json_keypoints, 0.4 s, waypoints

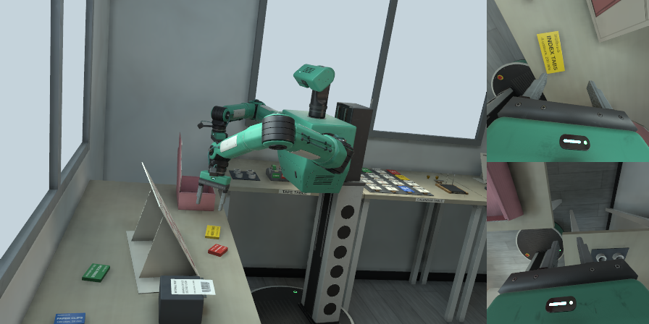R 367 -391 147, -1 1 -100, 0 -100 -1, 36. L 513 138 95, 13 7 -99, 81 -58 7, 82. Base. Camera 941 1789 737, -30 -92 -26, -95 28 12
{"right": {"points": [367.8, -391.9, 266.5, 366.9, -363.5, 146.7, 366.9, -419.2, 146.4]}, "left": {"points": [496.9, 129.8, 213.9, 554.3, 108.6, 98.8, 471.4, 167.7, 91.7]}, "base": [0.0, 0.0, 0.000]}

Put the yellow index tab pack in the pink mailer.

{"right": {"points": [367.8, -391.1, 266.1, 366.9, -362.8, 146.2, 366.9, -418.5, 146.0]}, "left": {"points": [501.8, 180.6, 205.2, 553.0, 164.9, 86.3, 457.0, 199.4, 84.2]}, "base": [0.0, -0.2, 0.000]}
